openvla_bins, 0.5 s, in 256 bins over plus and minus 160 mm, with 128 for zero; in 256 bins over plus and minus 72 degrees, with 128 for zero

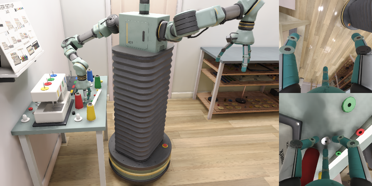R -378 44 1355, -3 89 46, 100 5 -2, 41, tips 0 -28 146, 25 14 147, -25 14 147. L 447 -140 914, -3 89 46, -85 -27 46, 142, tips 0 82 147, 71 -41 147, -71 -41 147. Base. Camera 698, 3 -89 -46

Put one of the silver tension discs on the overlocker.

129 137 132 128 128 128 74 128 128 128 128 128 128 128 128 128 128 128 128 128 128 128 255 128 128 128 128 128 128 128 128 128 128 128 128
